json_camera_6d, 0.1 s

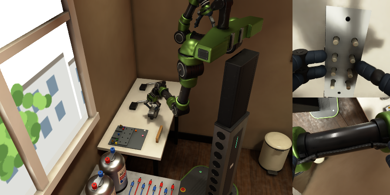R 405 -481 1747, 5 82 57, -71 -37 60, 126, tips 0 -75 146, 12 74 147, -12 74 147. L 55 97 2158, 5 82 57, -96 -12 25, 36, tips 0 27 129, 12 -26 131, -12 -26 131. Base. Camera 2261, -5 -82 -58
{"right": {"position": [0.405, -0.481, 1.747], "rotation": [-0.705, 0.438, -0.558, -0.707, -0.375, 0.599], "gripper": 0.126, "thumb": [0.000, -0.075, 0.146], "index": [0.012, 0.074, 0.147], "middle": [-0.012, 0.074, 0.147]}, "left": {"position": [0.055, 0.097, 2.158], "rotation": [-0.272, 0.561, -0.782, -0.961, -0.116, 0.251], "gripper": 0.036, "thumb": [0.000, 0.027, 0.129], "index": [0.012, -0.026, 0.131], "middle": [-0.012, -0.026, 0.131]}, "base": [0.000, 0.000, 0.000]}

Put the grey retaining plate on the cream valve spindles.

{"right": {"position": [0.405, -0.481, 1.747], "rotation": [-0.705, 0.438, -0.558, -0.707, -0.376, 0.599], "gripper": 0.126, "thumb": [0.000, -0.075, 0.146], "index": [0.012, 0.074, 0.147], "middle": [-0.012, 0.074, 0.147]}, "left": {"position": [0.055, 0.098, 2.159], "rotation": [-0.273, 0.561, -0.781, -0.961, -0.117, 0.251], "gripper": 0.040, "thumb": [0.000, 0.030, 0.129], "index": [0.012, -0.028, 0.131], "middle": [-0.012, -0.028, 0.131]}, "base": [0.000, 0.000, -0.001]}
